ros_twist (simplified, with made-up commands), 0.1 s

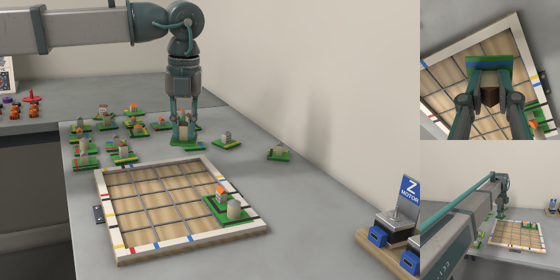R 757 -94 100, 0 1 -100, 92 -39 0, 17. Base. Camera 522 -851 404, 34 86 -38, 93 -35 2

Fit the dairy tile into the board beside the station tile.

twist: {linear: {x: 0.038, y: -0.206, z: -0.003}, angular: {x: -0.03, y: 0.00, z: 0.77}}
gripper: {position: 0.000}
cmd_vel: {linear: {x: 0.000, y: 0.000}, angular: {z: 0.00}}
